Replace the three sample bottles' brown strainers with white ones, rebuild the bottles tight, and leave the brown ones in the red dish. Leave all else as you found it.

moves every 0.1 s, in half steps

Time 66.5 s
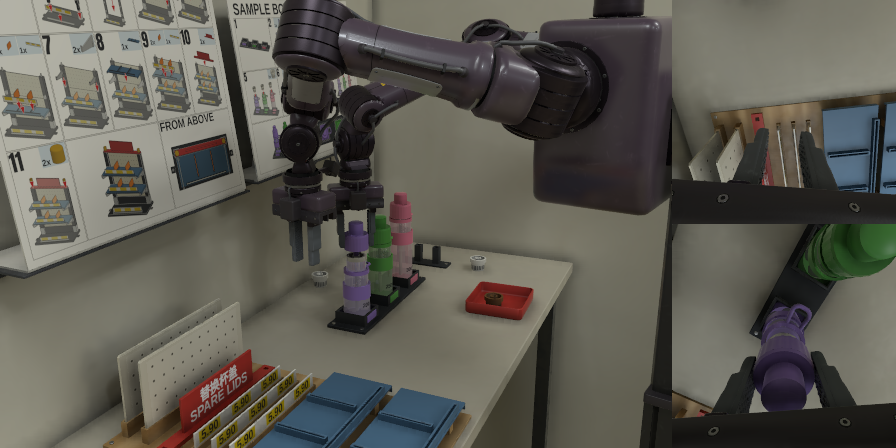C517 R507618601500600500599500513050e576518611 L484606547500600501577500437028e495507479

R504524498
R504520498
R504518501
R504516501
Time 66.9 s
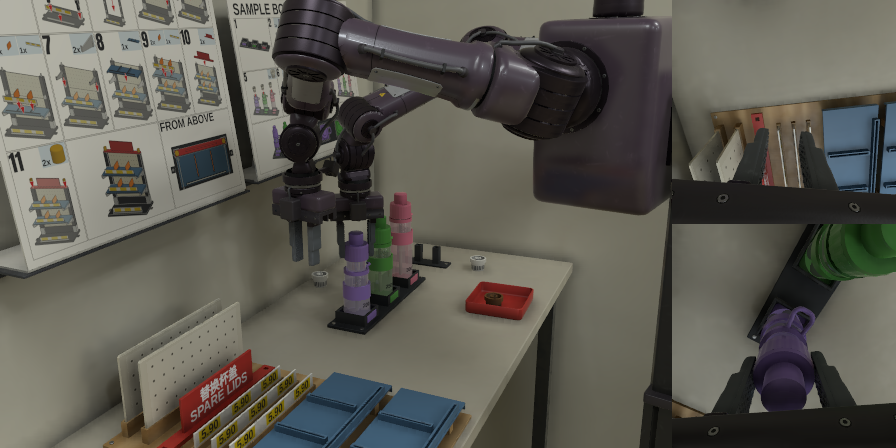C517 R507622601500600500599500513050e575521611 L484606547500600501577500437028e495507479

R504514501
R504512501501508501500
R503508500500546500500
R504502498500586500500
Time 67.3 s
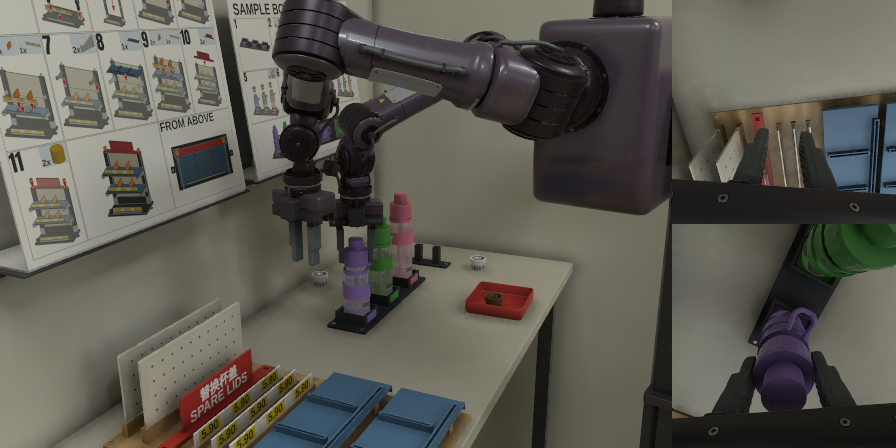C517 R507626601500600500600500499050e575524611 L484606547500600501577500437028e495507479

R506500500500606500500
R507500501500610500500
R506500503500610500500
R506500500500610500500e498524496
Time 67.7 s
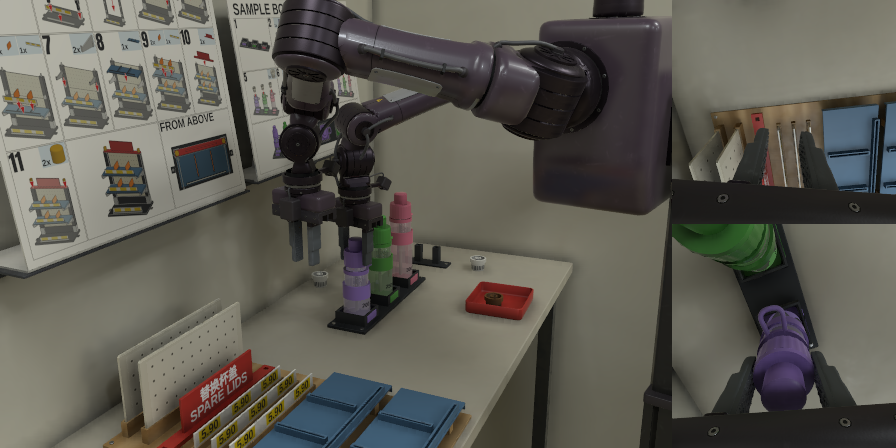C517 R507626601500600500568500426050e576530612 L484606547500600501577500437028e495507479

R506500500500610500500e496510493
R506500500500610500500e494502492
R506502500500610500500e497502492
R504502501500610500500e495502490
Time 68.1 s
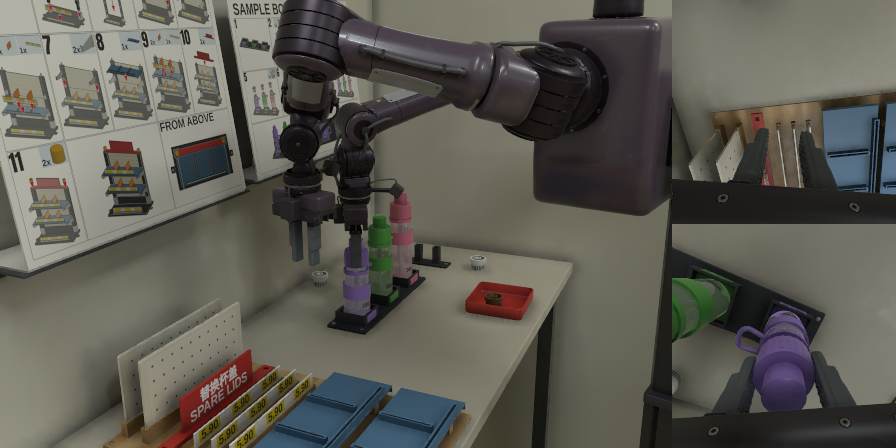C517 R507626601500600500501500400050e576531612 L484606547500600501577500437028e495508479

R504502501500610500500
R504502501500610500500e498510493
R506502500500610500500e494498492
R506502500500608500500e494496492
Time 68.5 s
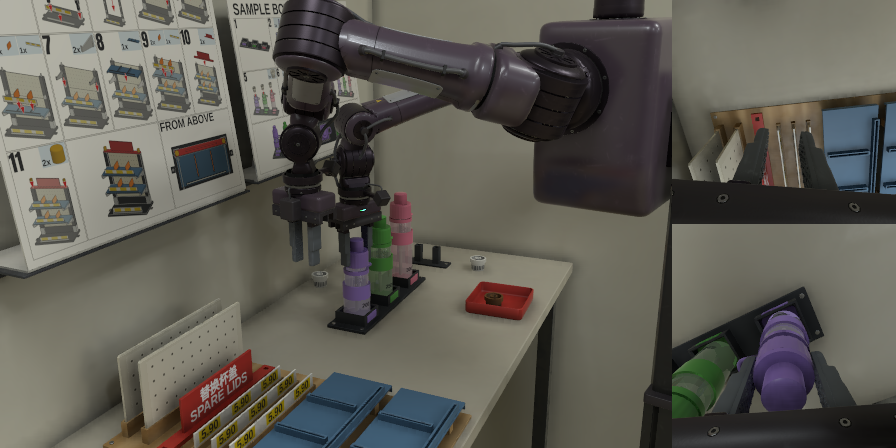C517 R507626601500600500420500440050e576531612 L484606547500600501577500437028e495508479

R506502500500608500500
R506502500500610500500e497510494
R504502501500610500500e497502492
R504502501500610500500e494502492
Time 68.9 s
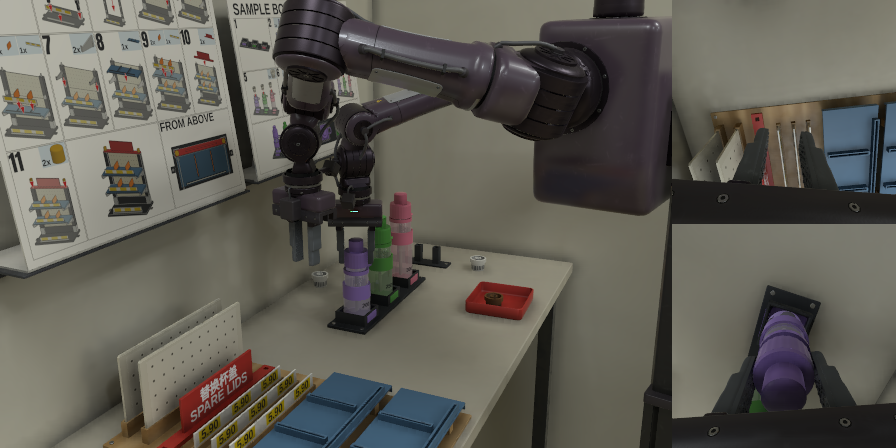C517 R507626601500600500402500519050e576531612 L484606547500600501577500437028e495508479

R504502501500610500500e496504493
R504502501500610500500e496504493
R506502500500610500500e497506494
R506502500500610500500e494508495
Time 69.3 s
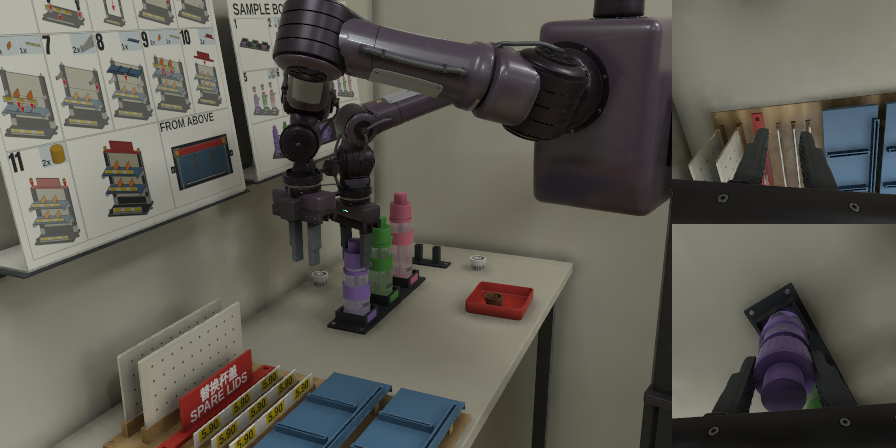C517 R507626601500600500448500586050e576532612 L484606547500600501577500437028e495508479

R504502501500610500500e496506493
R504502501500610500500e494500492
R504502501500610500500
R504502501500610500500e497520494
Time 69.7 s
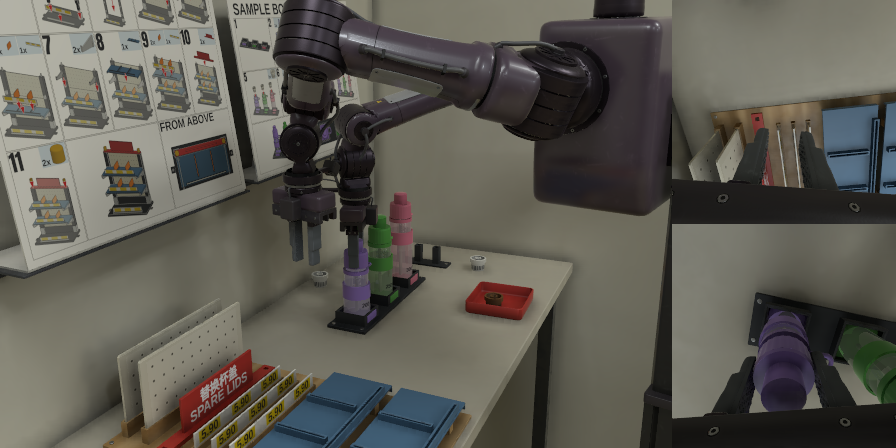C517 R507626601500600500529500596050e577532613 L484606547500600501577500437028e495508479

R504502501500610500500
R504502501500602500500
R506502503500564500500
R506500503500522500500
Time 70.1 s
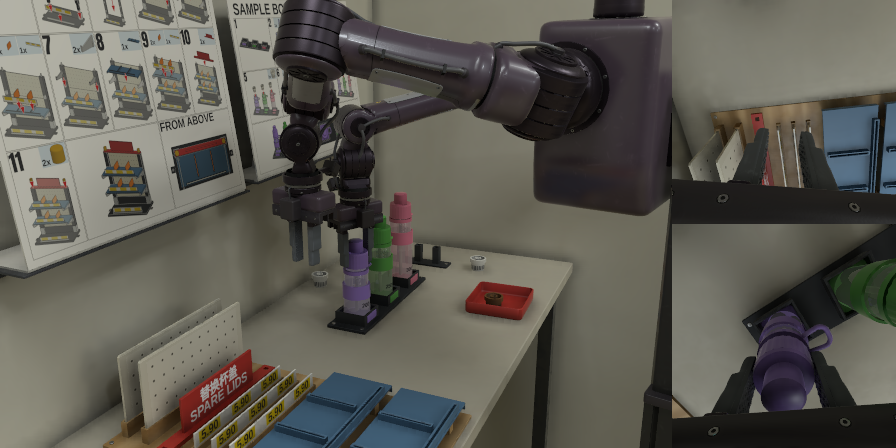C517 R507626601500600500583500556050e577536613 L484606547500600501577500437028e495508479

hold
hold
R504502501501500499511
hold
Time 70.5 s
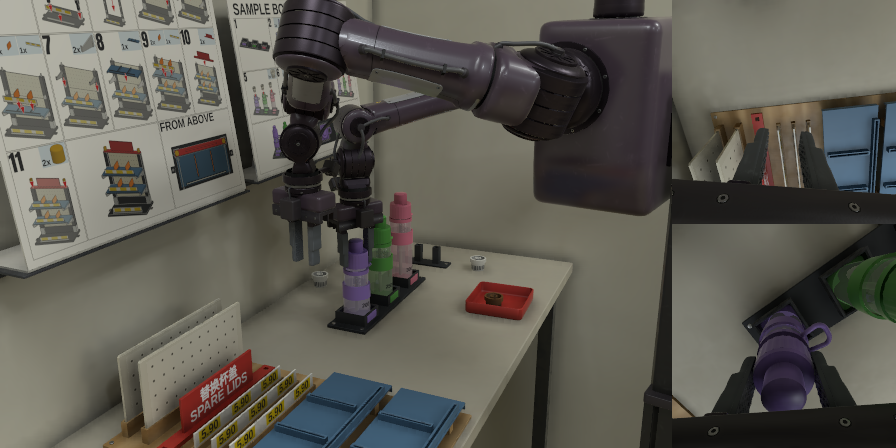C517 R507626601500600500584500554050e577537613 L484606547500600501577500437028e495508479

hold
hold
hold
R504496498
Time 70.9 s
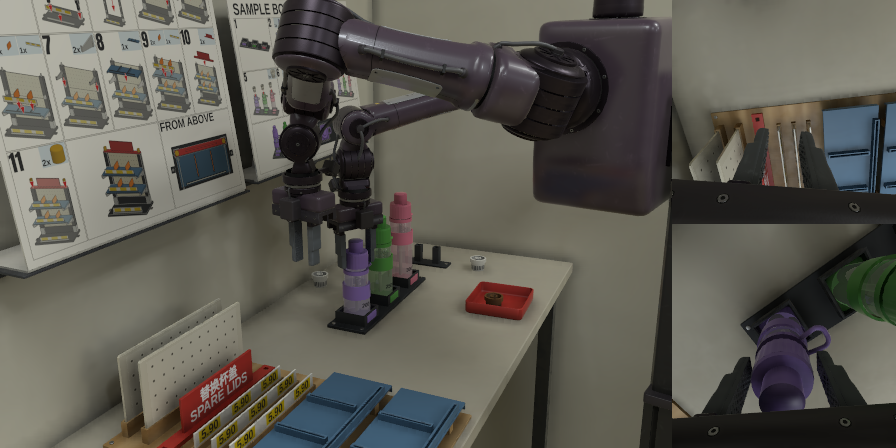C517 R507627601500600500584500554061e577537612 L484606547500600501577500437028e495508479

R506496497500474500500
R504496498499430501500e494480495
R504498498499400501500
R503498500500392500500
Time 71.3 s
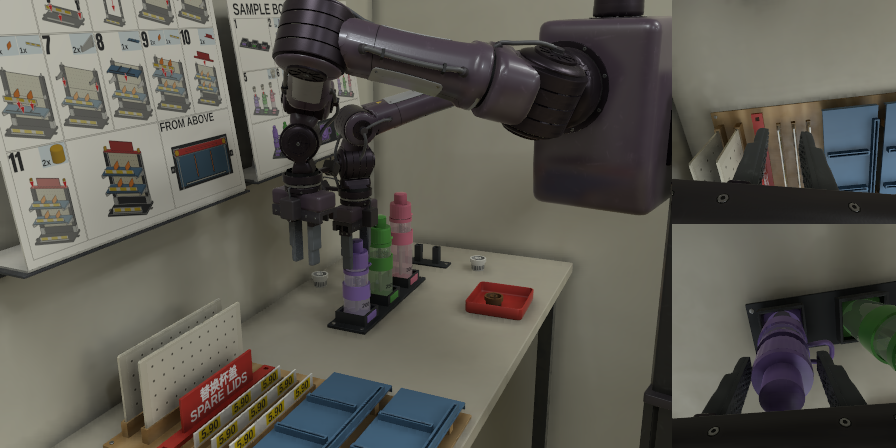C517 R507627601500600500552500586061e577533613 L484606547500600501577500437028e495507479

R503498500500390500500
R504498501501390501500
R506498500501392501500e493474490
R506498500500392500500
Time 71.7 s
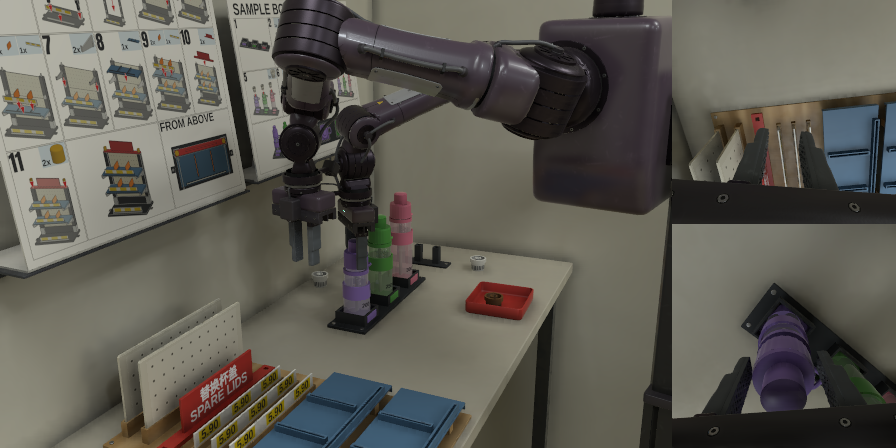C517 R507627601500600500462500592061e576528612 L484606547500600501577500437028e495507479

R503498500500390500500
R503498500500392500500
R504498501500392500500
R506498500500390500500e494488492
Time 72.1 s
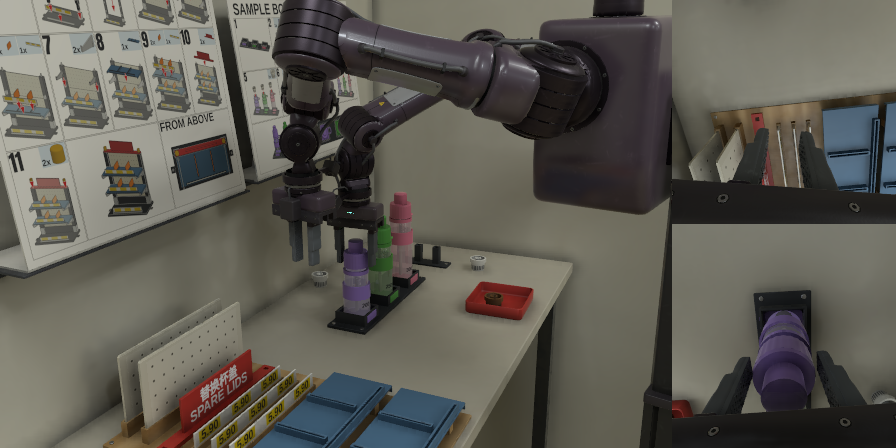C517 R507627601500600500410500543061e574523609 L484606547500600501577500437028e495507479

R506498500500390500500e496500493
R504498501500392500500e496504496
R503498500501392501500e496502493
R503498500501390501500e496502493
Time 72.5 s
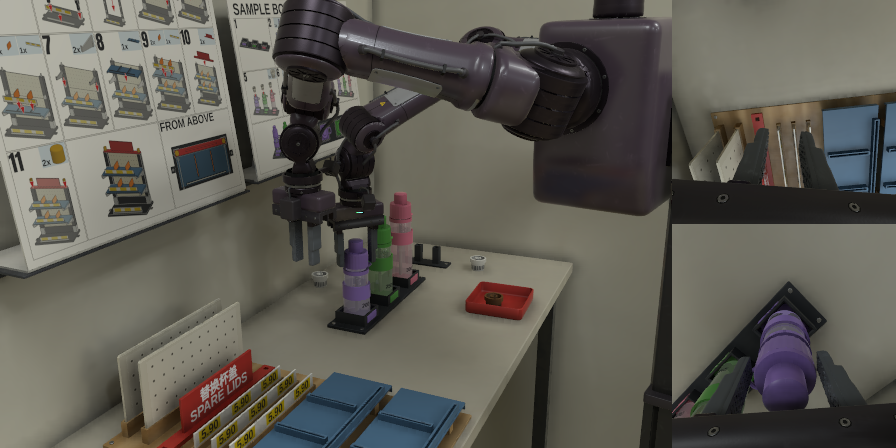C517 R507627601500600500412500453061e574521609 L484606547500600501577500437028e495508479

R504498498500390500500e496506493
R506500500500390500500e497510494
R506500500500416500500
R504498501500460500500
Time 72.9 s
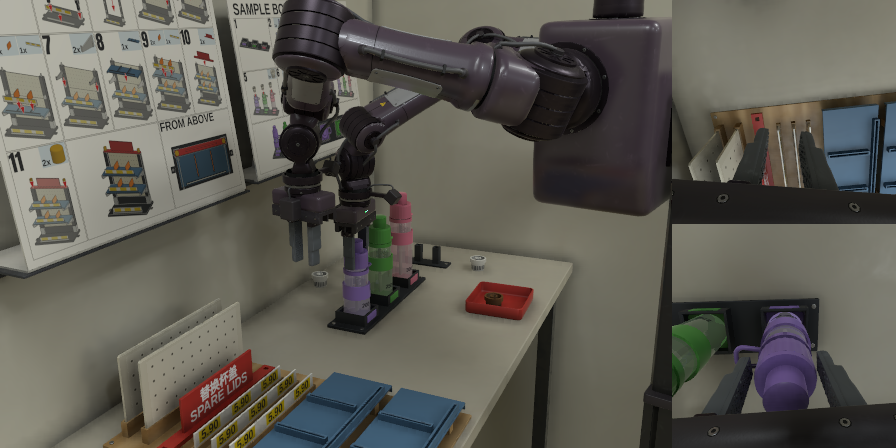C517 R507627601500600500462500408061e574521609 L484606547500600501577500437028e495508479

hold
hold
R503498500500500500460
R503498500500500500460
R506500500500500500460
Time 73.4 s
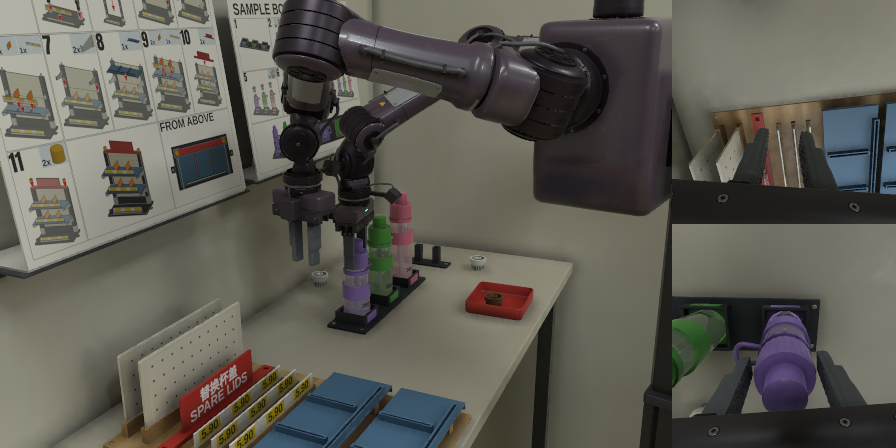C517 R507627601500600500463500407061e574521608 L484606547500600501577500437028e495508479

hold
hold
R504498501500500500460
R503498500500508500490
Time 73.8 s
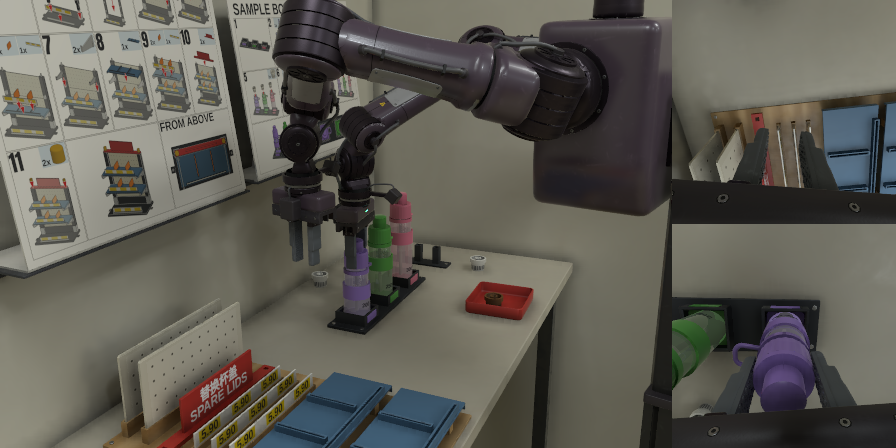C517 R507627601500600500463500407050e574521609 L484606547500600501577500437028e495508479

R503498500500548500490
R503498500500588503490
R504498501500606503500
R504498501499608501500
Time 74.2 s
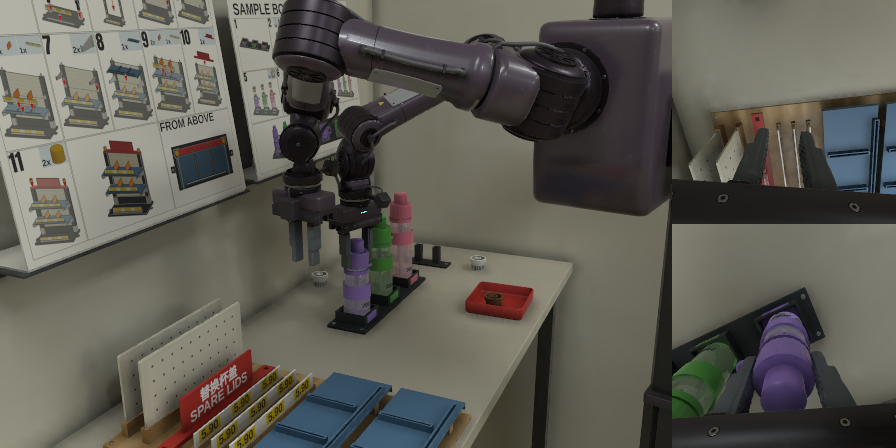C517 R507627601500600500420500440050e575526611 L484606547500600501577500437028e495508479

R503498503500608500500
R501498501501610501500
R503500500501610501500
R504500501501610501500e496512496
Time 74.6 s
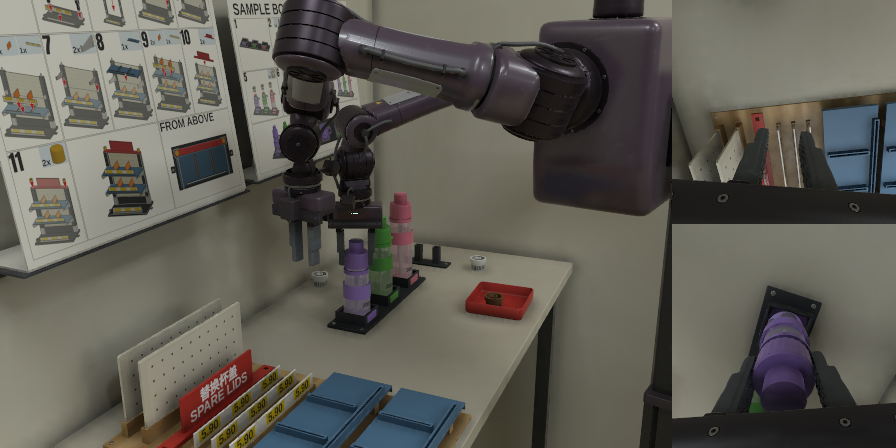C517 R507627601500600500400500509050e576532612 L484606547500600501577500437028e495508479

R504498501501610501500e497500494
R504500501500608500500e496502493
R504500501500610500500e496504493
R504500501501610499500e493502487
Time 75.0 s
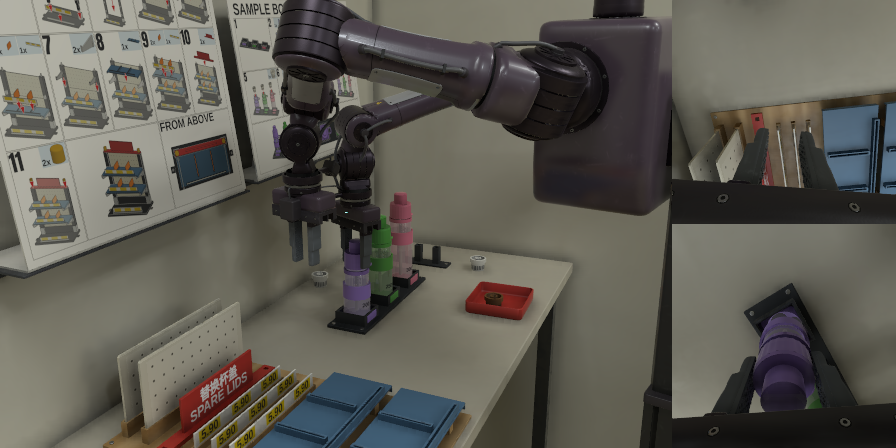C517 R507627601500600499448501586050e577532613 L484606547500600501577500437028e495508479

R504500501501610499500e494508489
R506498503503610500500e496506493
R506498503501610499500e495500490
R506498503501610499500
